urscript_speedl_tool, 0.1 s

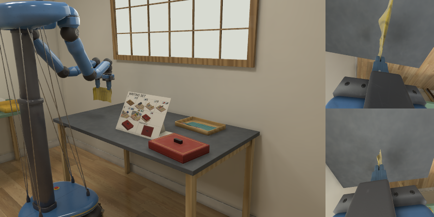R -471 410 2353, 0 100 1, -66 0 -75, 2. L -592 409 2459, 0 100 0, -66 0 -75, 2. Base. Camera 654, 0 25 97, 100 2 0

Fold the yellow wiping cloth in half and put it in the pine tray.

speedl(in_tool([0.048, 0.136, 0.035, 0.04, 0.06, -0.10]), a=5) # right
rq_move(254) # right
speedl(in_tool([0.056, 0.154, 0.034, 0.00, 0.01, -0.12]), a=5) # left
rq_move(253) # left
set_base([0.000, 0.000, 0.00])
